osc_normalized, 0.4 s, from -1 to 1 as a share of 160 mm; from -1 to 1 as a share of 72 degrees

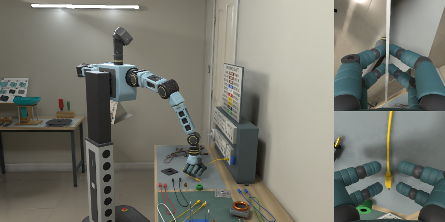R 152 -665 12, 0 -8 -100, 100 -3 0, 20, tips 19 -18 109, 19 18 109, -19 18 109, -19 -18 109. L 247 518 360, -25 0 -97, 97 0 -25, 0, tips 19 4 129, 19 -9 129, -19 -9 130, -19 3 130. Base. Camera -911 -1789 713, 60 78 -21, 79 -61 1

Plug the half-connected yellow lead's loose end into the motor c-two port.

[-0.004, -0.003, -0.053, 0.000, 0.000, 0.000, 0.85, 0.000, 0.025, -0.003, 0.000, -0.026, -0.003, 0.000, -0.020, -0.003, 0.000, 0.020, -0.003, 0.001, -0.002, 0.001, 0.000, 0.000, 0.000, 1.00, 0.000, 0.000, 0.000, 0.000, 0.000, 0.000, 0.000, 0.000, 0.000, 0.000, 0.000, 0.000, 0.000, 0.000, 0.000]
